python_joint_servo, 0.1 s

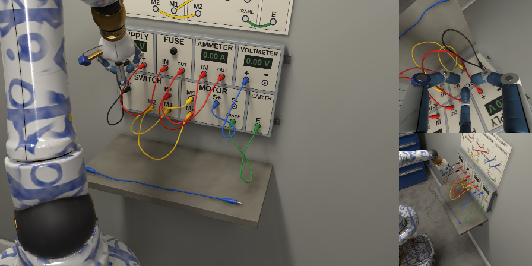R joints -44 14 -31 98 10 41 -19, 580 164 1105, 48 13 -87, 75 46 48, 22, tips 0 -19 132, 16 10 132, -17 9 133. Torso joints 519. Base. Camera -290 -312 1456, 85 25 -47, 30 -95 5
arm.servo_j([-0.774, 0.239, -0.538, 1.712, 0.170, 0.712, -0.329])
arm.gripper.move(0.022)
arm.move_thumb(0.000, -0.019, 0.132)
arm.move_index(0.016, 0.010, 0.132)
arm.move_middle(-0.017, 0.009, 0.133)
torso.move(0.519)
base.move(0.000, 0.000, 0.000)

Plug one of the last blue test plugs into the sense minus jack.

arm.servo_j([-0.807, 0.203, -0.510, 1.766, 0.114, 0.773, -0.371])
arm.move_thumb(0.000, -0.020, 0.132)
